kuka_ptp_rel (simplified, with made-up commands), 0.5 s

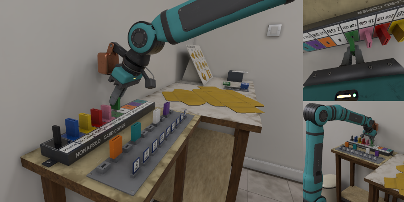R joints 0 3 109 0 38 -1, 776 -3 79, 50 0 -86, -1 100 0, 11. Camera 415 482 258, 41 -87 -29, -90 -44 4

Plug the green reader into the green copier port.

PTP_REL {A1 -0.18, A2 0.10, A3 -0.07, A4 -0.12, A5 -0.02, A6 0.25}
GRIP(0.5)
